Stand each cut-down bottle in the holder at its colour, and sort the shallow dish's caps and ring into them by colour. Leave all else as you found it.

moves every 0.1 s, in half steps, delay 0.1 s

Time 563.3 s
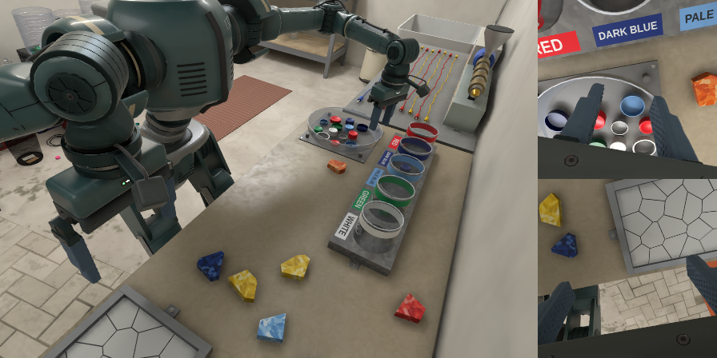C540 R461586317500600500446500416110e391558314 L587624461500600500415500448046e550564527

L446566540500518502500
L459560529500518500500
L474546517500516500500
L489526509500510500500
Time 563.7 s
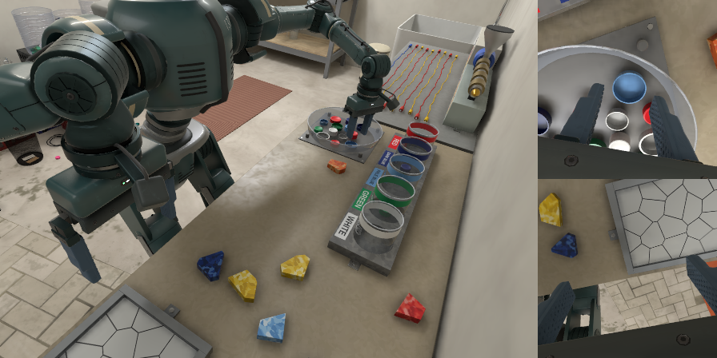C540 R461586317500600500446500416110e391558314 L578637468500600500408500460046e544565534

hold
L500500500
hold
L500504500
L502528498500506500500
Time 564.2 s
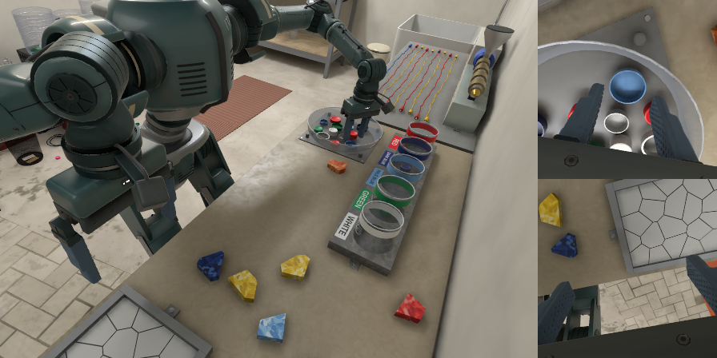C540 R461586317500600500446500416110e391558314 L578638468500600499408500461046e544565534

L500550496502512500500
L500542498500510500500
L500522500
L500508500500500500500
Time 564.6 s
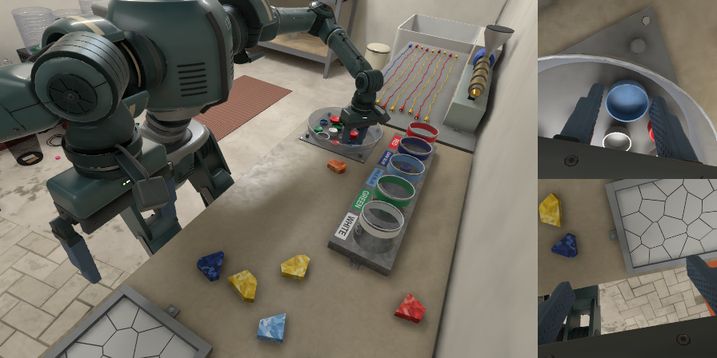C540 R461586317500600500446500416110e391558314 L578646468500600500406500467046e545567532

hold
hold
L500498500500500500489
hold
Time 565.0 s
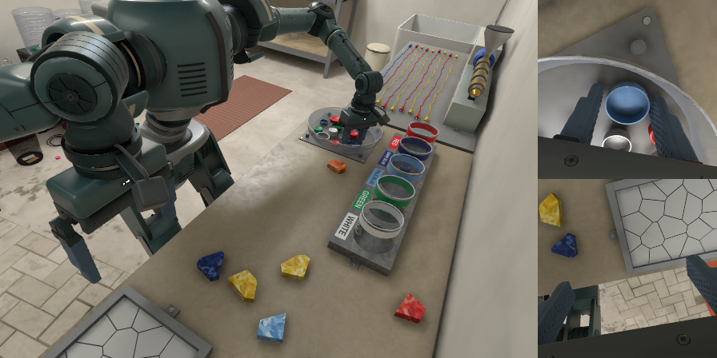C540 R461586317500600500446500416110e391558314 L578646467500600500406500467042e546567532

hold
hold
L500498500
L500482500
L500466500
